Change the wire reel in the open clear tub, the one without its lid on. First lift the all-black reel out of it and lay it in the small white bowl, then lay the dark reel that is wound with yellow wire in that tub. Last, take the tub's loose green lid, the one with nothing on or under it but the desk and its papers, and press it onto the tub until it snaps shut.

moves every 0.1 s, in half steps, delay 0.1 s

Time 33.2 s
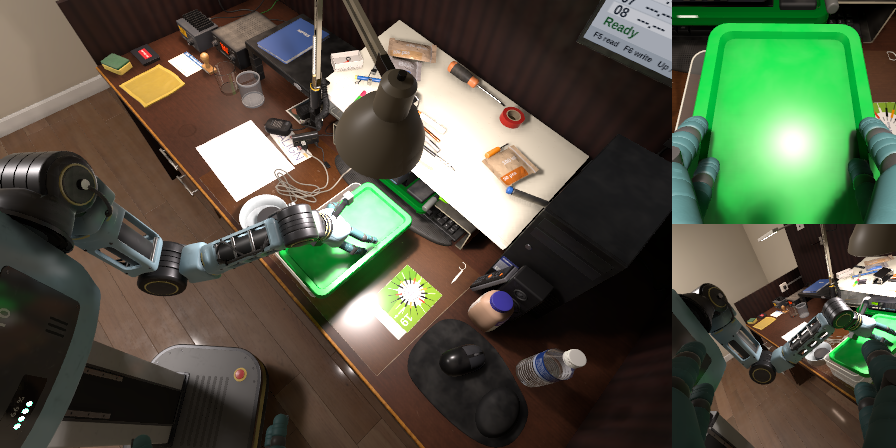C560 R468607248477519595592538515112t519434631i519566631m481566631r481434631e427648175 L507686357547577542566501425112t519564631i519436631m481439632r481561632e410670324

L475508525
L466512534m500476489r500523488
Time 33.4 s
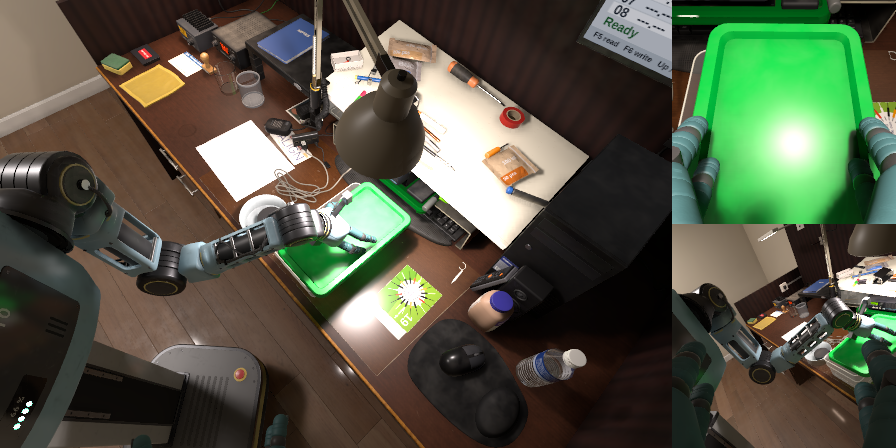C560 R468607248477519596592538515112t519434631i519566631m481566631r481434631e427648175 L506686358547577542566501425112t519564631i519436631m481439632r481561632e410670324

L462514536m500476488r500524488
L467518532500498500500m500475488r500524487
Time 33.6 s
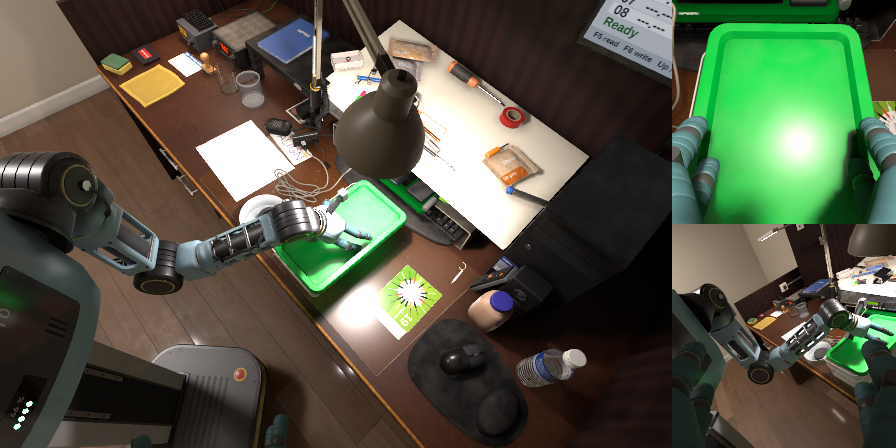C560 R468607248477519595592538515112t519434631i519566631m481566631r481434631e427648175 L503687361547577542566500425112t519564631i519436631m481439632r481560632e406671325

L475524525m500475487r500525487
L483528517r500526487
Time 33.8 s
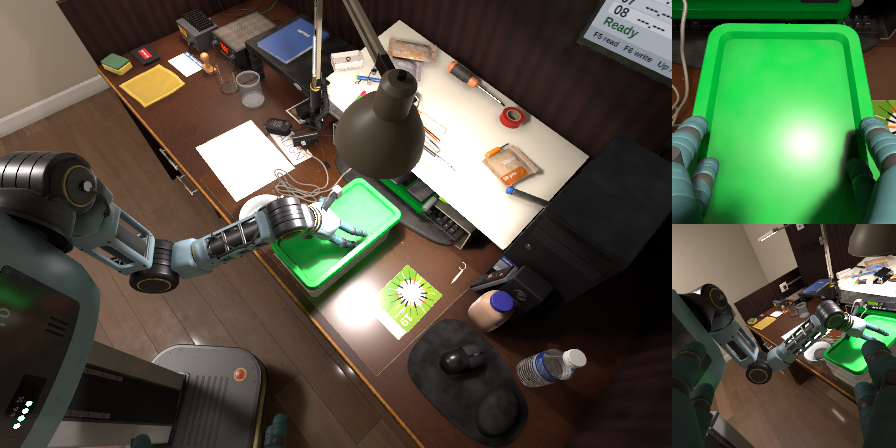C560 R468607248477519595592538515112t519434631i519566631m481566631r481434631e427648175 L501689364547577543567500426112t519564631i519436631m481438632r481560632e404671326

L490528508r500527486e486502509
L494524502
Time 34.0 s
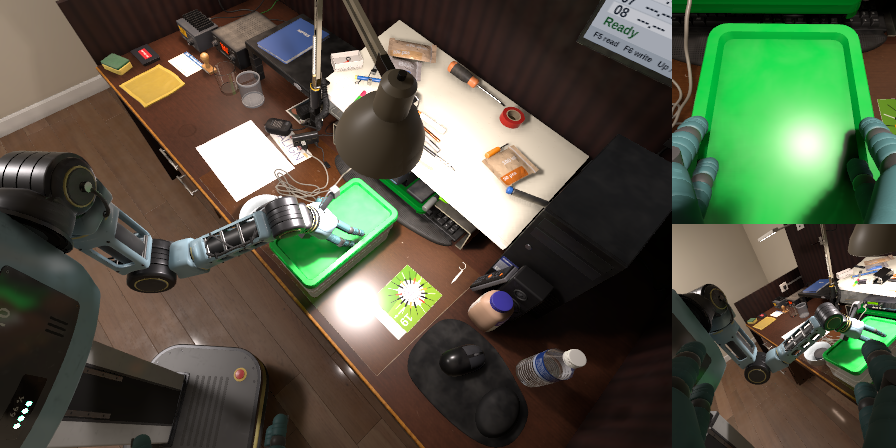C560 R468607248477519595592538515112t519434631i519566631m481566631r481434631e427648175 L500692365547577543567501426112t519564631i519436631m481439632r481561632e402672326

L496520501m500474486r500528486
L498512501r500528485
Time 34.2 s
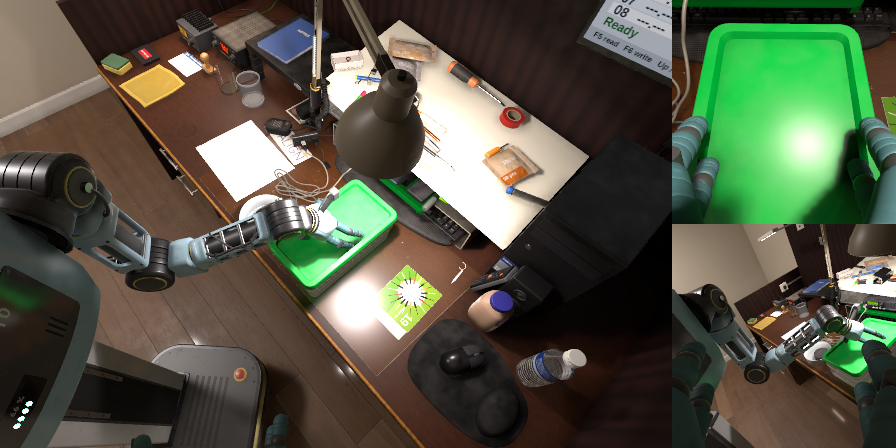C560 R468607248477519595592538515112t519434631i519566631m481566631r481434631e427648175 L499694365547577543567501426112t519564631i519436631m481439632r481561632e401672327

Lm500473485r500528485
Lm500471485r500528485
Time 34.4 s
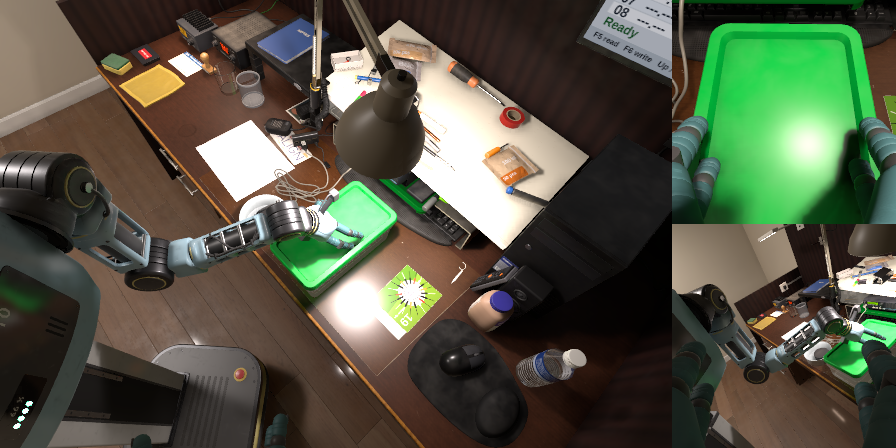C560 R468607248477519595592538515112t519434631i519566631m481566631r481434631e427648175 L500694365547577543567501426112t519564631i519436631m481440632r481562632e401672327

L497500499r500528484
Lm500470484r500529484
hold
Lt500496499i500505500m500487493r500517492
L498498501t500496500m500498498r500506498
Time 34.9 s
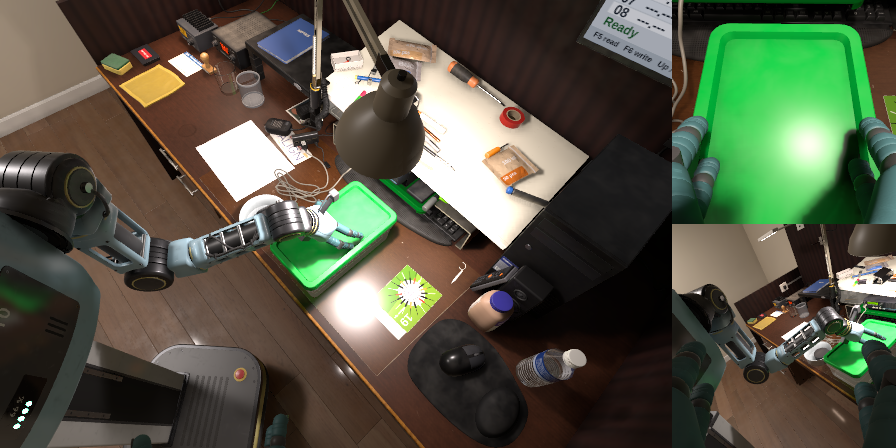C560 R468607248477519595592538515112t519434631i519566631m481566631r481434631e427648175 L500694365547577543567500426111t519563631i519436631m481439632r481561632e401672327

L498496501t500496500i500505500m500496499r500503499
Lt500497500m500499500r500501500
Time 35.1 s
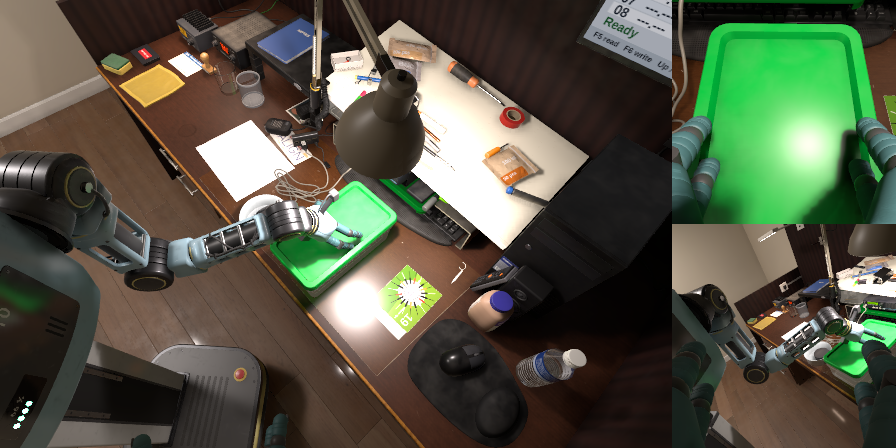C560 R468607248477519595592538515112t519434631i519566631m481566631r481434631e427648175 L499694365547577543567500426104t519560631i519440631m481440631r481562632e401672327

L497496499500500500500t500493502i500511503m500511503r500489503
L500502500t500483502i500526503m500528502r500473503
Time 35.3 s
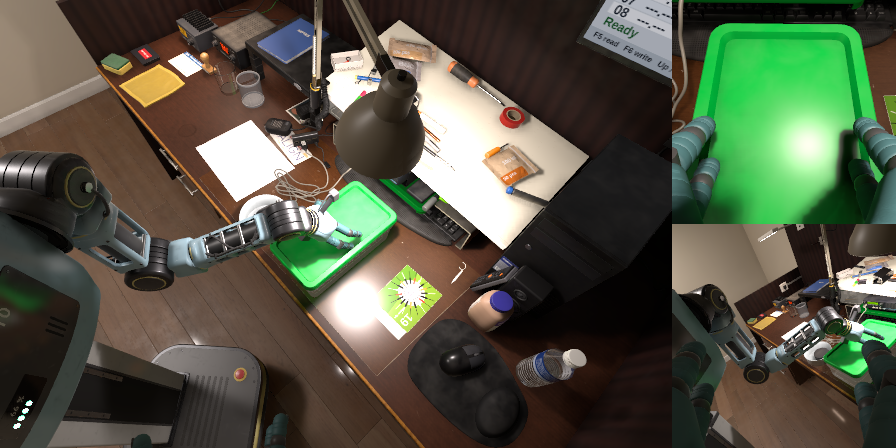C560 R468607248477519595592538515112t519434631i519566631m481566631r481434631e427648175 L500694365547577543567500426101t519559631i519442631m481440632r481561632e401672327

L500508500t500474502i500541500m500544500r500456501
L501514502
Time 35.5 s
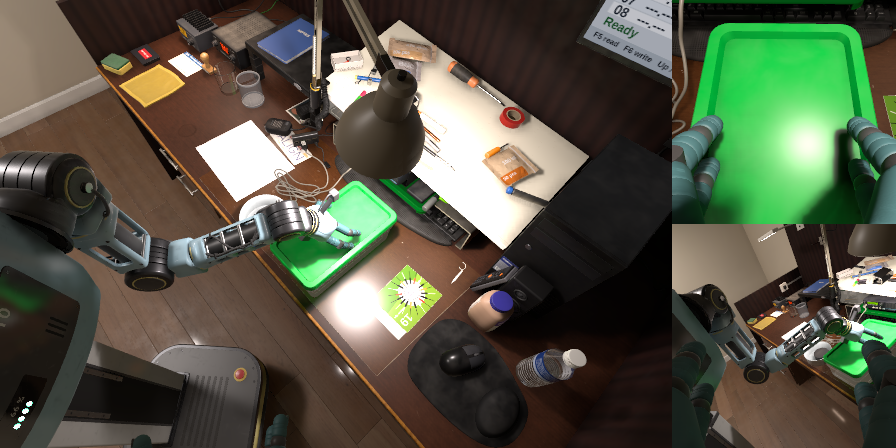C560 R468607248477519595592538515112t519434631i519566631m481566631r481434631e427648175 L500694365547577543567500426074t519547633i519457634m481440632r481561632e401672327

L501518502t500514497i500480496m500504499r500495499
L501522504i500468498m500505499r500494499
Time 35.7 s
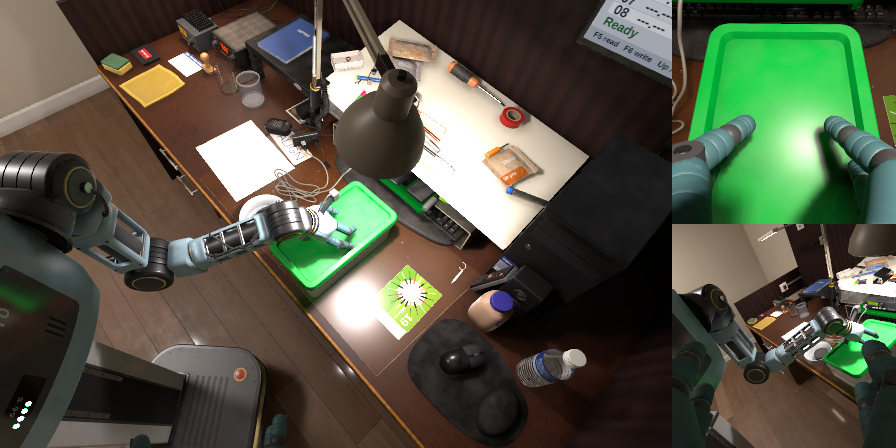C560 R468607248477519596592537515112t519434631i519566631m481566631r481434631e427648175 L500694365547577543567500426040t519534634i519478633m481440632r481561632e401672327

L501524504m500506500r500493499
L501524504t500506499m500508500r500492500
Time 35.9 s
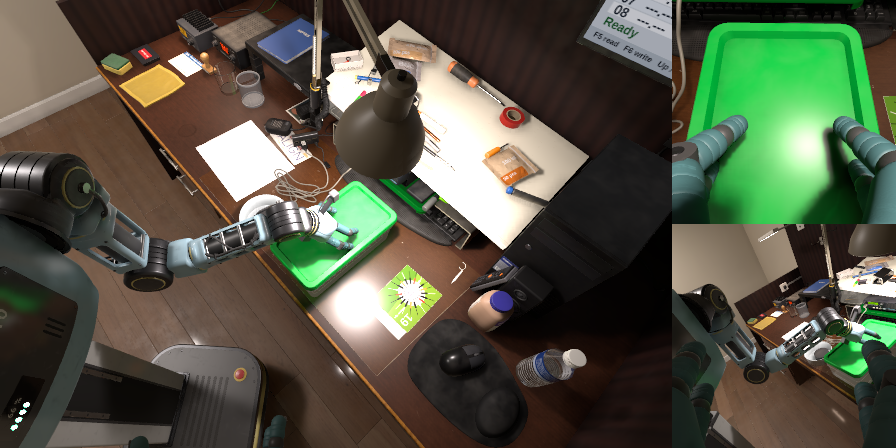C560 R468607248477519596592537515112t519434631i519566631m481566631r481434631e427648175 L500695365547577543567500426085t519553632i519452633m481439630r481561630e402672327

L501524504m500509501r500491501
L501524504m500510501r500490501
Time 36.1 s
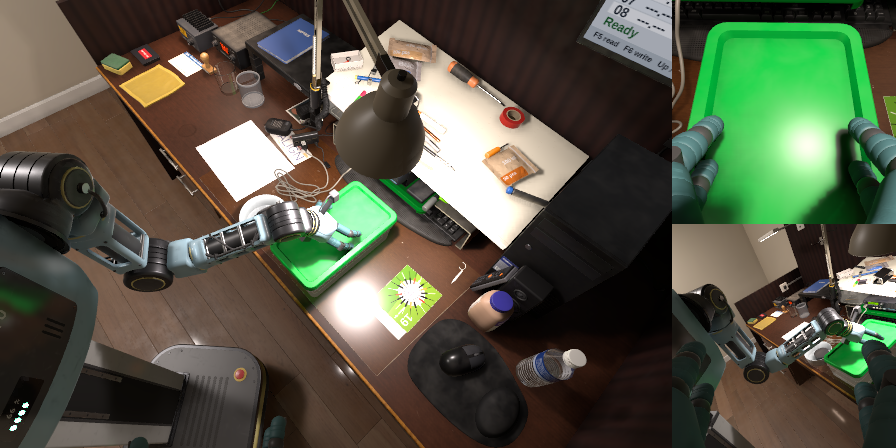C560 R468607247477519596592537515112t519434631i519566631m481566631r481434631e427648175 L500695365548577542567500426095t519556631i519445632m481439629r481560629e402672327

L500520504m500511502r500490502
L499514503m500513504r500489503
L496504501m500514504r500488503
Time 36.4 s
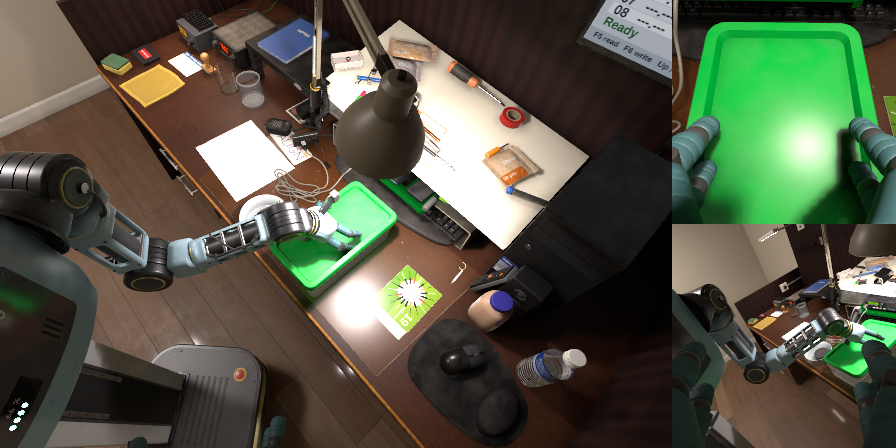C560 R468607247477519596592537515112t519434631i519566631m481566631r481434631e427648175 L500695365548577542567500426096t519556631i519444632m481438628r481560628e402672327

L496496500m500515505r500487504
L495488498m500516504r500486504
